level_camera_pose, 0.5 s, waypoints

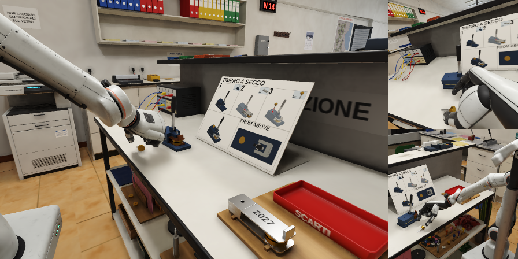R -200 261 764, -39 69 61, 85 0 53, 34, tips 21 29 176, 21 104 178, 9 62 99, -15 59 87, -31 56 80. Base. Camera 323, 0 29 96, 100 1 0
R450565441461569561585500553034t500500500i500500500m500500500r500500500l500500500 B500500500

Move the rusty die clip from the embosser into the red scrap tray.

R469556441470585544582500557035t500499500i500501500m500500506r500498506l501499504
